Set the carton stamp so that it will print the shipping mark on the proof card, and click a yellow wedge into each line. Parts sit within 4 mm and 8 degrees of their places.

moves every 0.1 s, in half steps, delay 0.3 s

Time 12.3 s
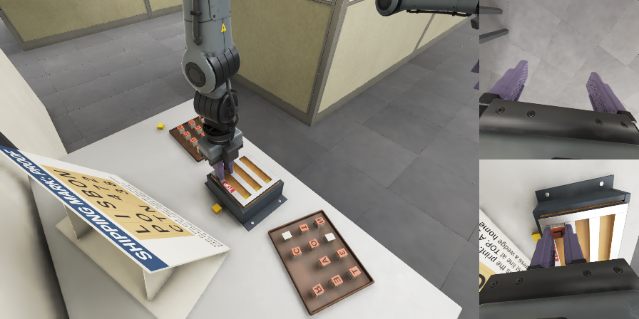C548 R487622346500600500576500565018e489477353 L666590402500600500549500587094e627557480

R498466508
R493458531500500500508
R483466568500498500500
R476484597500496500500
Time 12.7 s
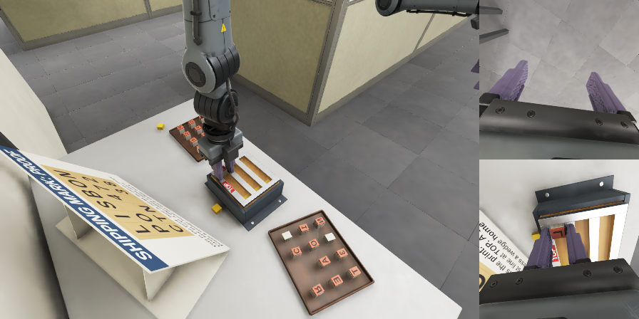C548 R487621347500600500576500565025e489476354 L666590402500600500549500587094e627557480

R473502609500494500500
R472516613500494500500
R472524615500496500500
R472526615500496500500
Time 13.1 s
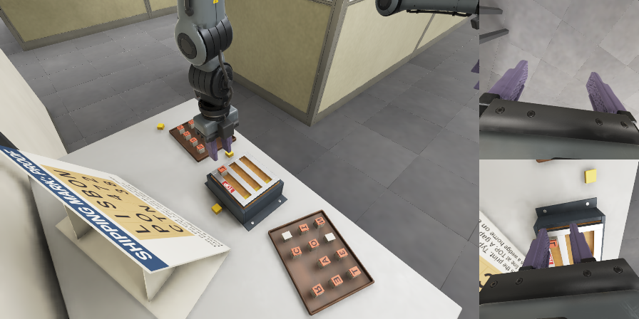C548 R484614360500600500575500566033e488469356 L666590402500600500549500587094e627557480

R472526613500494500500e512602474
R473528609500494500500e513624480
R471532608500496500500
R475534593500498500500
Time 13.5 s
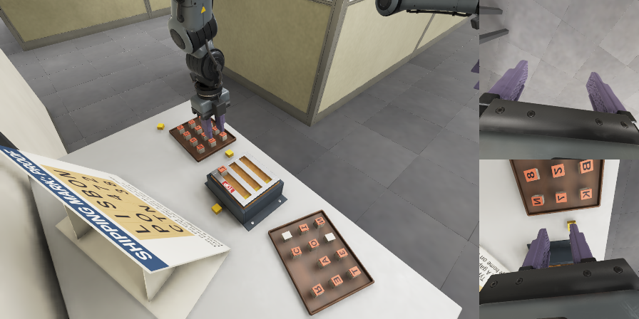C548 R478619385500600500573500569033e488482353 L666590402500600500549500587094e627557480

R483534564500498500500
R492534533 L500500498
R499528512e493528515
R502518500
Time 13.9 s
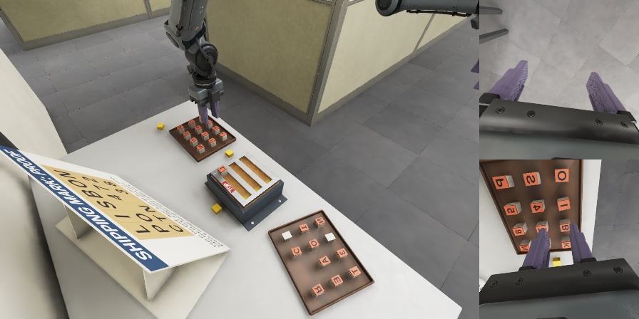C548 R472626409500600500570500571033e488509353 L666590402500600500549500587094e627557480

R498506500500500500500
hold
R500500500
hold
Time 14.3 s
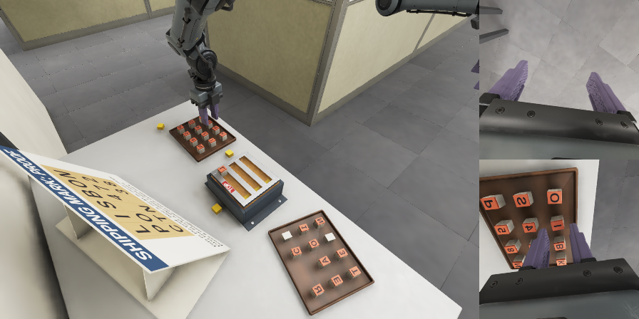C548 R471632413500600500570500572033e487517356 L666590402500600500549500587094e627557480

R500506500500498500500
R500518500
R500526500500498500500
R500524500
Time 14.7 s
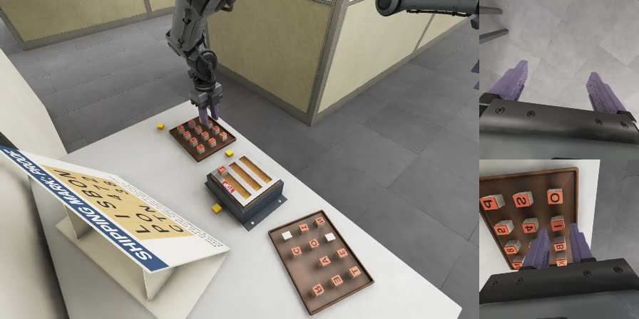C548 R471632413500600500570500572033e487517356 L666590402500600500549500587094e627557480

R500516500500500500478
hold
hold
hold
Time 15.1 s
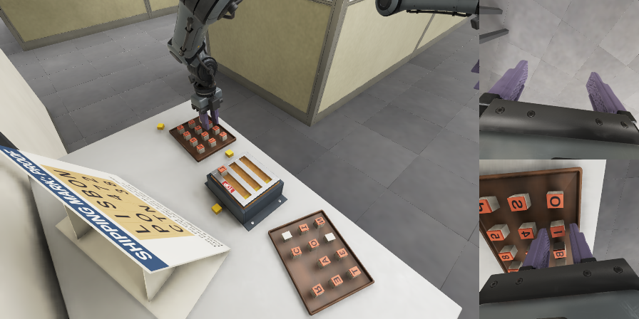C548 R471637413500600500569500573033e487520357 L666590402500600500549500587094e627557480

hold
hold
hold
hold
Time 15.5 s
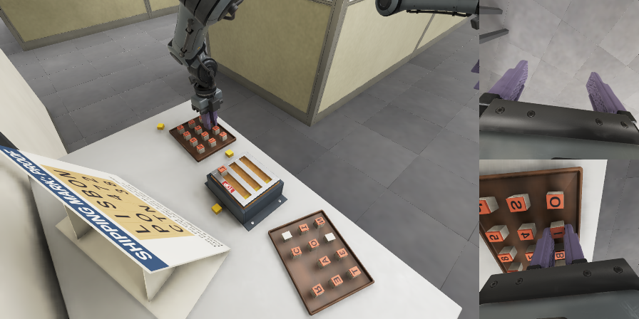C548 R471637413500600500569500572019e487521357 L666590402500600500549500587094e627557480

R500484498500500500490
R501452496
R503420486
R507394469
R514390446500502498500
R522402421500504498500
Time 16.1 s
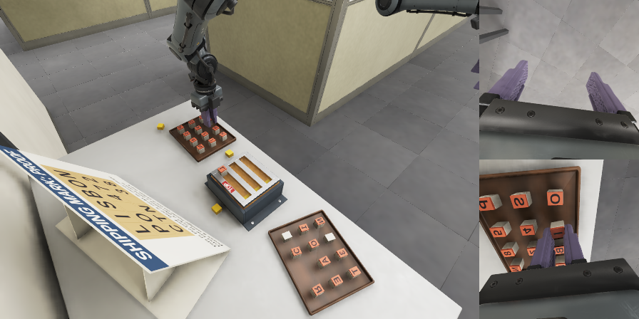C548 R471632413500600500569500573019e487517356 L666590402500600500549500587094e627557480

R530424402500504498500
R533448389500506500500
R534466378500506500500
R535474375502506500500
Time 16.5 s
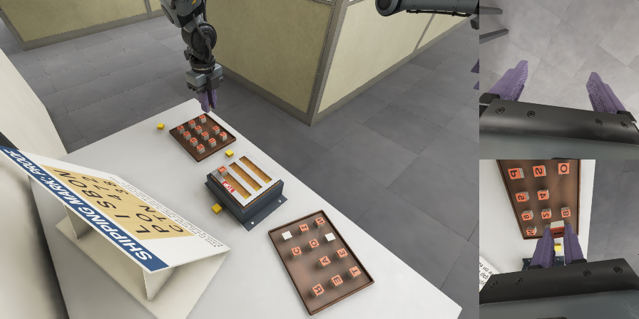C548 R474610401500600500570500571018e492489349 L666590402500600500549500587094e627557480

R535482375502506500500
R537490373500506500500
R533514380500506500500
R530548394
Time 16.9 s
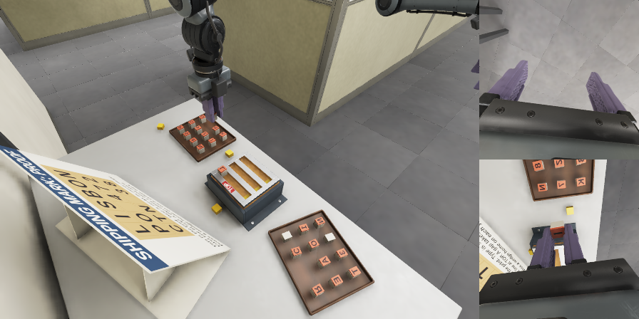C548 R481601375500600500573500568018e502462351 L666590402500600500549500587094e627557480

R524570421498504500500
R514576458
R504564484
R500544498
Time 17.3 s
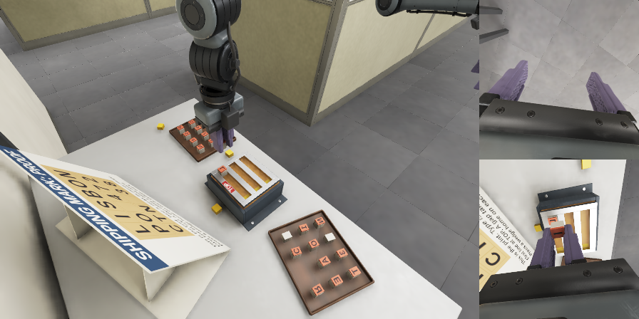C548 R488604349500600501576499565018e504460351 L666590402500600500549500587094e627557480

R500524500
hold
hold
hold
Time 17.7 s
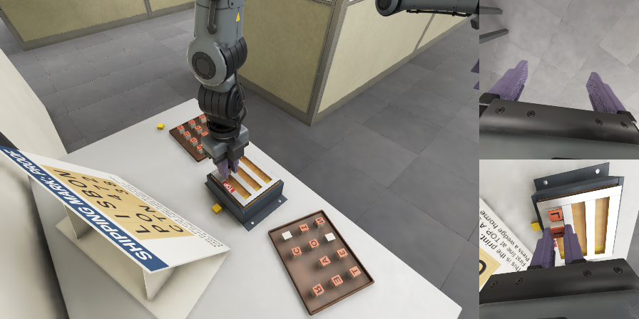C548 R490618343500600500577500564018e500473348 L666590402500600500549500587094e627557480

R500500500
hold
R500502500
R498506500
R498508500
R500510502
R500512502
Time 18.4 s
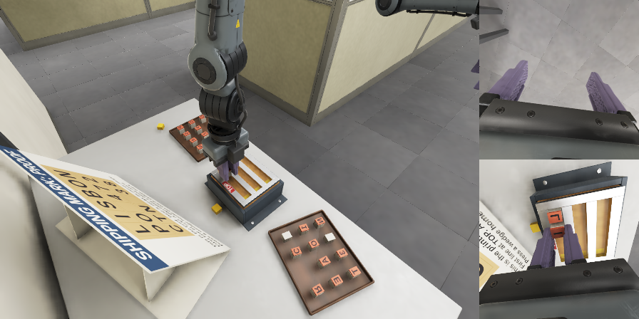C548 R490619343500600500577500564018e499474348 L666590402500600500549500587094e627557480

R497514503
hold
hold
hold
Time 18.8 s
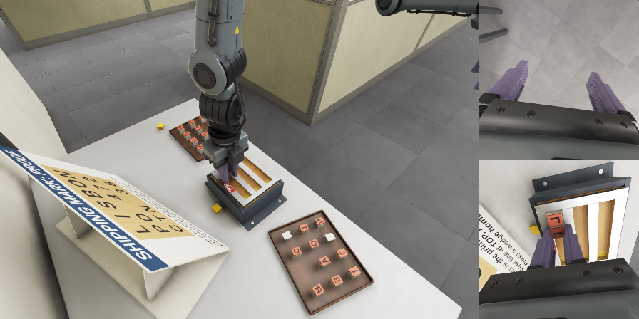C548 R490621343500600500577500564018e499476348 L666590402500600500549500587094e627557480

R500502500500500500510
R500502500500500500507
hold
hold
R500486502
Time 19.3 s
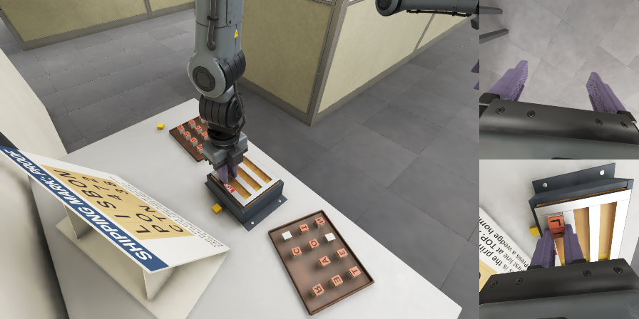C548 R490622343500600500577500564019e498477348 L666590402500600500549500587094e627557480

R499464504
R489448522500500500508
R471448555
R456466584
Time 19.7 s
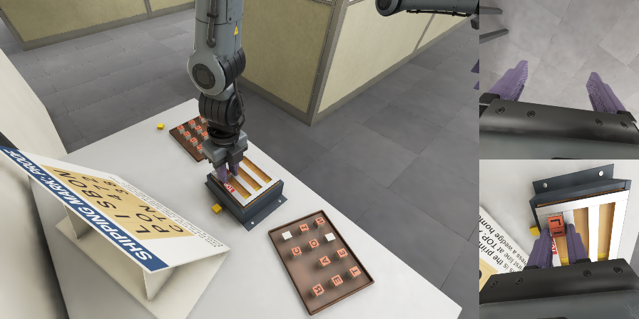C548 R490620344500600500577500564025e499476348 L666590402500600500549500587094e627557480

R448492601
R445512606500498500500
R445522606
R445526606
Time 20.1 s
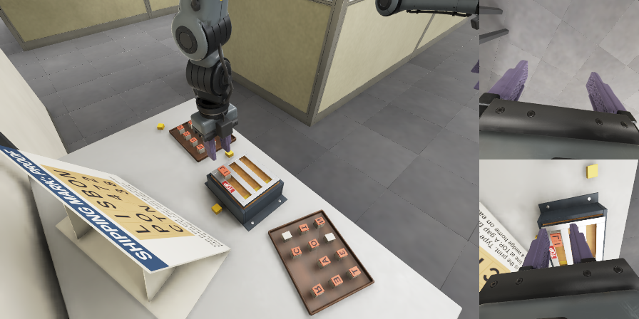C548 R483611357500600500577500564033e501468349 L666590402500600500549500587094e627557480

R443526606
R443528606
R446528605
R447528605
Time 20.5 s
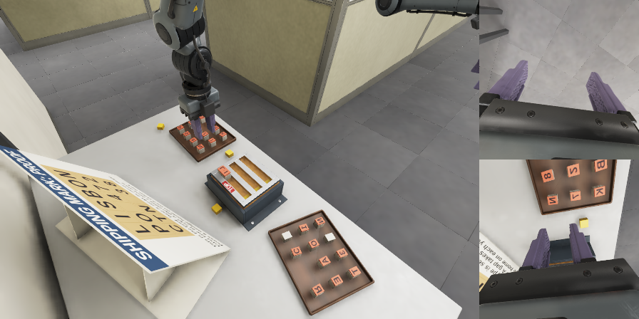C548 R470616381500600500576500565033e495481348 L666590402500600500549500587094e627557480

R448532601500498500500
R454536586
R467538562
R482534535
